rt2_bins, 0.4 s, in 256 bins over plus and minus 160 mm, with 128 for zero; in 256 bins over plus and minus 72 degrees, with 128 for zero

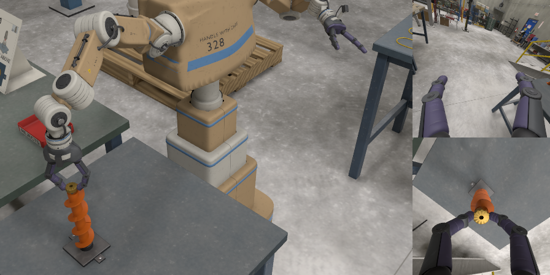R 188 -753 256, 0 0 -100, 75 66 0, 24, tips 0 -20 145, 0 21 146. L 421 294 299, 86 -42 -29, -31 -88 36, 126, tips 0 75 146, 0 -74 147. Base. Camera 1057 -1205 1162, -51 58 -63, 75 66 -1

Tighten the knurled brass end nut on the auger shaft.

0 128 128 128 128 128 55 235 128 120 132 128 140 135 128 128 128 128 128 128 0 128 128 128 128 128 128 128 128 128
